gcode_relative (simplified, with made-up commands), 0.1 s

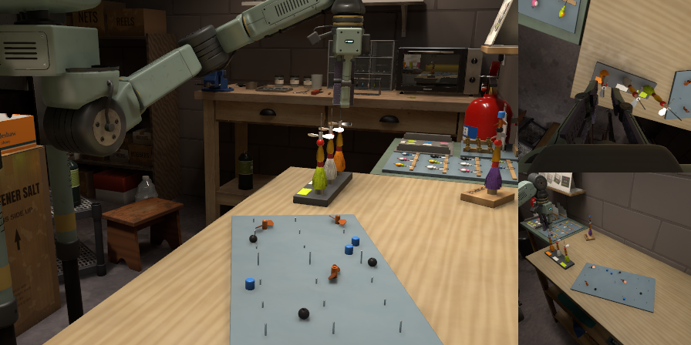R 723 213 190, 0 0 -100, 1 -100 0, 22. Base. Camera 597 -918 310, -5 97 -25, 100 5 0

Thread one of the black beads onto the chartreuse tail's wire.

G91 G1 X-0.1 Y-17.1 Z4.1 A-0.1 B0.0 C-0.5 S22.2
